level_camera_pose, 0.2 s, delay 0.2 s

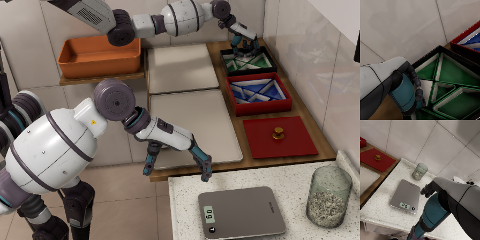R -51 661 717, 0 100 0, 99 0 -10, 119, tips 21 -14 152, 30 130 154, 6 130 154. L 250 822 1631, 1 100 -3, -100 1 1, 2, tips 24 -41 133, 27 -70 135, 9 -56 79. Base. Camera 864, -4 58 81, 100 6 0
R487665429500600500599500490119t500500500i500500500m500500500 L563706658501600497400501501002t500500500i500500500m500500500 B500500500

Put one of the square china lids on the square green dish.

R488665429500600500599500490119 L562706657501600497400501501000t501495499i501506497m500500499
